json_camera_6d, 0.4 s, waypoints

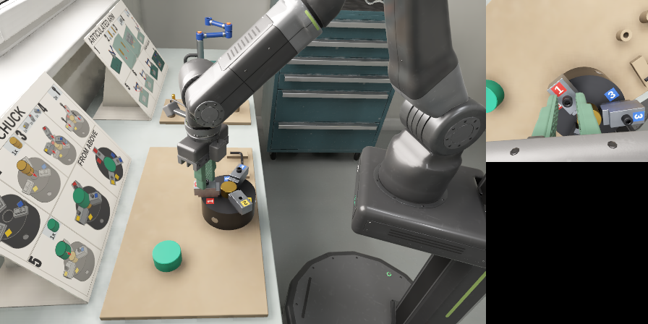R -81 37 723, -4 77 64, 52 -53 67, 22. Base. Camera 602, 4 -77 -64
{"arm": {"position": [-0.081, 0.037, 0.723], "rotation": [-0.852, -0.358, 0.382, 0.522, -0.529, 0.669], "gripper": 0.022}, "base": [0.000, 0.000, 0.000]}

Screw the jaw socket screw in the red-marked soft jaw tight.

{"arm": {"position": [-0.081, 0.038, 0.723], "rotation": [-0.852, -0.358, 0.382, 0.522, -0.530, 0.668], "gripper": 0.000}, "base": [0.000, 0.000, 0.000]}
